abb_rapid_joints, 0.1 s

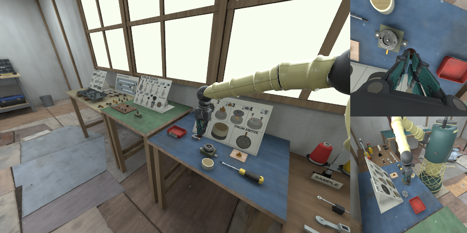R joints 130 23 42 90 -49 -67 77, 811 -123 110, -1 0 -100, 58 81 -1, 8. Torso joints 493. Base. Camera 142 4 551, 89 4 -46, 5 -100 0
MoveAbsJ [129.8,23.1,42.0,89.8,-49.4,-67.1,77.4], vmax, fine, tool0;
g_MoveTo 8.5;
Set_torso [492.9];
Set_base [0.0,0.0,0.0];

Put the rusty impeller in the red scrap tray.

MoveAbsJ [126.4,18.1,43.9,81.9,-47.8,-68.7,76.3], vmax, fine, tool0;
g_MoveTo 0.0;
Set_base [-0.1,0.1,0.0];
